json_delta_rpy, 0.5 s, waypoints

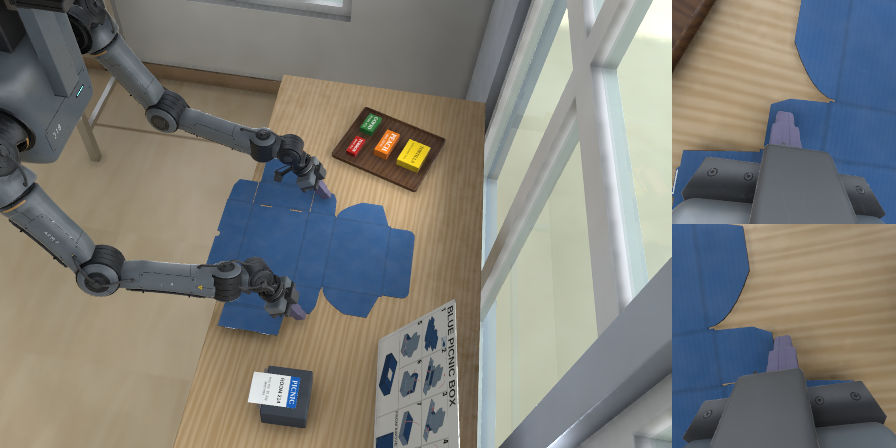R 682 -221 797, 51 0 -86, 0 -100 0, 0. L 683 191 800, 50 0 -86, 0 -100 0, 0. Base. Camera 834 -971 2324, -5 57 -82, 99 16 4

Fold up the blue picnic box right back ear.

{"right": {"position": {"x": -0.6, "y": 11.0, "z": 13.5}, "rotation": {"roll": 0.4, "pitch": -0.1, "yaw": 0.0}}, "left": {"position": {"x": -1.3, "y": -0.1, "z": -6.9}, "rotation": {"roll": 0.0, "pitch": 0.3, "yaw": 0.0}}, "base": {"forward": 0.3, "left": 0.0, "turn_left": 0.0}}
